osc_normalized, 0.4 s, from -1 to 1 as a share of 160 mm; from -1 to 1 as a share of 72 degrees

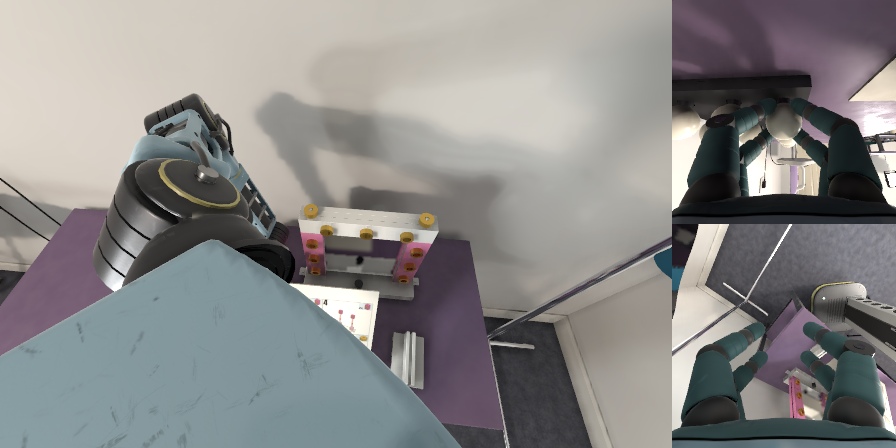R 463 -260 1120, -1 0 -100, -100 9 0, 39, tips 18 -27 131, 19 28 131, -19 27 131, -19 -27 131. L 95 529 783, -44 46 -77, -72 -69 0, 13, tips 19 14 130, 19 -15 130, -19 -16 130, -19 16 131. Base. Head 52 56. Camera 97 57 1540, 34 44 -83, 79 -61 0

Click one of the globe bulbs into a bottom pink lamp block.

[0.000, 0.000, 0.000, 0.000, 0.000, 0.000, 0.31, 0.000, 0.000, 0.000, 0.000, 0.000, 0.000, 0.000, 0.000, 0.000, 0.000, 0.000, 0.000, -0.004, 0.002, 0.053, 0.000, 0.000, 0.000, 1.00, 0.000, 0.000, 0.000, 0.000, 0.000, 0.000, 0.000, 0.000, 0.000, 0.000, 0.000, 0.000, 0.000, 0.000, 0.000, 0.000, 0.000]
